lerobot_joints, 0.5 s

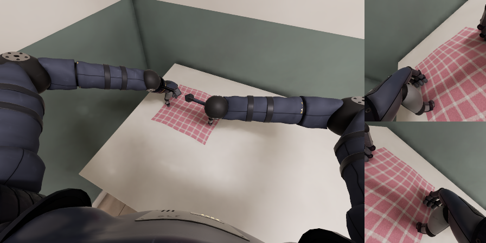R joints 77 26 -102 107 -142 88 -71, 521 -76 15, 1 0 -100, 94 -35 1, 50, tips 15 14 124, 21 79 125, 4 79 125, -13 80 122, -28 82 109. L joints 88 37 -113 95 51 -41 60, 601 130 15, 1 0 -100, -94 35 -1, 49, tips 15 -14 124, 21 -79 125, 4 -79 125, -13 -80 121, -28 -82 109. Torso joints 654. Base. Head 8 56. Camera 120 10 554, 55 8 -83, 14 -99 0
{"right_j1.pos": 77.2, "right_j2.pos": 25.7, "right_j3.pos": -101.7, "right_j4.pos": 106.7, "right_j5.pos": -142.4, "right_j6.pos": 88.4, "right_j7.pos": -71.0, "right_grip.pos": 52, "right_thumb_x.pos": 14.7, "right_thumb_y.pos": 14.1, "right_thumb_z.pos": 124.1, "right_index_x.pos": 21.0, "right_index_y.pos": 79.3, "right_index_z.pos": 125.3, "right_middle_x.pos": 4.1, "right_middle_y.pos": 79.4, "right_middle_z.pos": 125.3, "right_ring_x.pos": -12.6, "right_ring_y.pos": 80.0, "right_ring_z.pos": 121.7, "right_little_x.pos": -27.6, "right_little_y.pos": 81.9, "right_little_z.pos": 109.2, "left_j1.pos": 87.9, "left_j2.pos": 37.4, "left_j3.pos": -113.1, "left_j4.pos": 94.7, "left_j5.pos": 50.8, "left_j6.pos": -40.6, "left_j7.pos": 60.3, "left_grip.pos": 51, "left_thumb_x.pos": 15.1, "left_thumb_y.pos": -14.3, "left_thumb_z.pos": 124.2, "left_index_x.pos": 20.8, "left_index_y.pos": -78.9, "left_index_z.pos": 125.4, "left_middle_x.pos": 4.1, "left_middle_y.pos": -78.6, "left_middle_z.pos": 125.1, "left_ring_x.pos": -12.5, "left_ring_y.pos": -79.9, "left_ring_z.pos": 121.4, "left_little_x.pos": -27.9, "left_little_y.pos": -81.7, "left_little_z.pos": 109.5, "t1.pos": 654.4, "forward.pos": 0.0, "left.pos": 0.0, "turn_left.pos": 0.0, "pan.pos": 8.1, "tilt.pos": 55.9}

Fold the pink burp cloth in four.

{"right_j1.pos": 77.0, "right_j2.pos": 25.7, "right_j3.pos": -102.0, "right_j4.pos": 106.8, "right_j5.pos": -143.1, "right_j6.pos": 88.3, "right_j7.pos": -70.6, "right_grip.pos": 39, "right_thumb_x.pos": 14.6, "right_thumb_y.pos": 20.4, "right_thumb_z.pos": 124.2, "right_index_x.pos": 21.0, "right_index_y.pos": 71.3, "right_index_z.pos": 125.4, "right_middle_x.pos": 4.1, "right_middle_y.pos": 71.6, "right_middle_z.pos": 125.2, "right_ring_x.pos": -12.6, "right_ring_y.pos": 71.9, "right_ring_z.pos": 121.8, "right_little_x.pos": -27.7, "right_little_y.pos": 73.6, "right_little_z.pos": 109.2, "left_j1.pos": 87.7, "left_j2.pos": 37.3, "left_j3.pos": -113.1, "left_j4.pos": 94.5, "left_j5.pos": 50.8, "left_j6.pos": -40.6, "left_j7.pos": 60.3, "left_grip.pos": 38, "left_thumb_x.pos": 15.0, "left_thumb_y.pos": -20.7, "left_thumb_z.pos": 124.3, "left_index_x.pos": 20.8, "left_index_y.pos": -71.3, "left_index_z.pos": 125.5, "left_middle_x.pos": 4.1, "left_middle_y.pos": -70.9, "left_middle_z.pos": 125.0, "left_ring_x.pos": -12.5, "left_ring_y.pos": -71.8, "left_ring_z.pos": 121.5, "left_little_x.pos": -27.8, "left_little_y.pos": -75.2, "left_little_z.pos": 109.4, "t1.pos": 654.1, "forward.pos": 0.2, "left.pos": 0.0, "turn_left.pos": 0.0, "pan.pos": 8.1, "tilt.pos": 55.9}
